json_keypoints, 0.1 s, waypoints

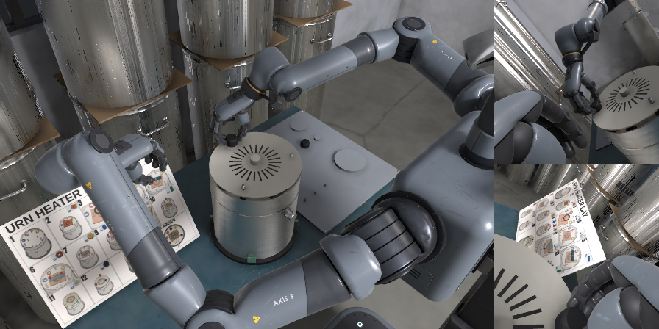R 574 110 287, -1 -1 -100, 55 83 -1, 23, tips 15 26 123, 25 67 124, 6 65 123, -14 42 57. L 524 366 374, 10 -33 -94, -26 90 -35, 20, tips 17 -29 123, 25 -65 125, 6 -65 124, -14 -66 121. Base. Camera -52 624 991, 52 -48 -70, -67 -74 0
{"right": {"points": [574.5, 110.9, 407.3, 561.7, 91.8, 287.5, 585.5, 127.7, 287.0], "thumb": [15.0, 26.5, 123.2], "index": [25.4, 67.3, 124.1], "middle": [5.6, 64.8, 123.3], "ring": [-13.5, 42.3, 56.6]}, "left": {"points": [512.0, 406.1, 486.3, 518.5, 384.2, 366.8, 529.0, 348.5, 380.6], "thumb": [16.8, -28.5, 123.3], "index": [25.1, -64.9, 124.9], "middle": [5.6, -64.5, 124.4], "ring": [-14.2, -65.5, 121.1]}, "base": [0.0, 0.0, 0.000]}

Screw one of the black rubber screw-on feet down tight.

{"right": {"points": [572.4, 114.2, 405.9, 559.6, 105.5, 286.0, 583.5, 120.7, 285.7], "thumb": [19.9, 35.3, 121.2], "index": [25.3, 63.8, 123.3], "middle": [5.6, 64.2, 123.2], "ring": [-13.4, 42.3, 56.5]}, "left": {"points": [510.3, 407.3, 485.4, 517.0, 386.0, 365.8, 527.8, 350.0, 379.5], "thumb": [16.6, -27.7, 123.8], "index": [24.7, -64.8, 125.1], "middle": [5.6, -64.7, 124.5], "ring": [-14.6, -65.4, 121.2]}, "base": [0.0, 0.0, 0.001]}
